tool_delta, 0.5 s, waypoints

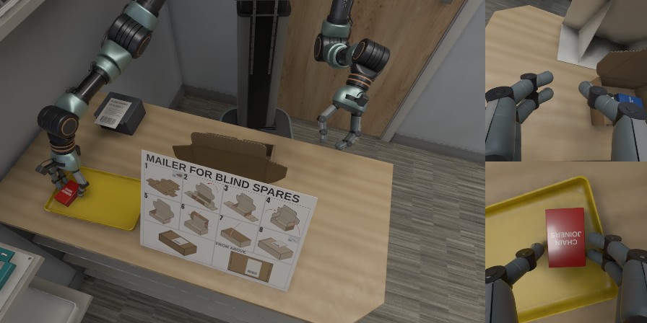R -502 879 459, -17 93 -32, -88 0 47, 53, tips 0 -36 145, 12 35 147, -12 35 147. L 250 708 517, -36 63 -69, -93 -27 25, 31, tips 0 24 145, 12 -24 146, -12 -23 147. Base. Camera 905, 1 84 53, 100 -1 0

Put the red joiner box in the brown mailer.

R500500500500500500473t500514498i500487499m500488499 L500500499500500500499t500500500i500500500m500501500 B500500500
